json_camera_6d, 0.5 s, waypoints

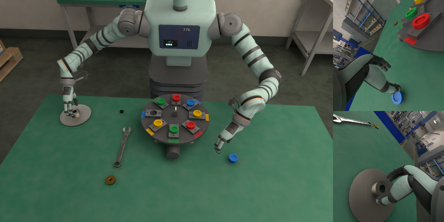R -441 -10 1118, 1 71 70, -7 70 -71, 58, tips 12 4 105, 17 75 106, 3 75 105. L 222 133 916, 0 71 71, 75 -47 47, 52, tips 12 -7 105, 18 -71 105, 3 -72 105. Base. Camera 822, -1 -71 -70
{"right": {"position": [-0.441, -0.010, 1.118], "rotation": [0.998, 0.040, -0.054, -0.066, 0.704, -0.708], "gripper": 0.058, "thumb": [0.012, 0.004, 0.105], "index": [0.017, 0.075, 0.106], "middle": [0.003, 0.075, 0.105]}, "left": {"position": [0.222, 0.133, 0.916], "rotation": [-0.666, -0.525, 0.530, 0.746, -0.473, 0.470], "gripper": 0.052, "thumb": [0.012, -0.007, 0.105], "index": [0.018, -0.071, 0.105], "middle": [0.003, -0.072, 0.105]}, "base": [0.000, 0.000, 0.000]}

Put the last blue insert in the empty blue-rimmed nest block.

{"right": {"position": [-0.442, -0.010, 1.118], "rotation": [0.998, 0.040, -0.054, -0.066, 0.703, -0.708], "gripper": 0.058, "thumb": [0.012, 0.004, 0.105], "index": [0.017, 0.075, 0.106], "middle": [0.003, 0.075, 0.105]}, "left": {"position": [0.270, 0.170, 0.931], "rotation": [-0.586, -0.571, 0.575, 0.810, -0.419, 0.410], "gripper": 0.051, "thumb": [0.012, -0.007, 0.105], "index": [0.018, -0.071, 0.105], "middle": [0.003, -0.072, 0.105]}, "base": [0.000, 0.000, -0.001]}
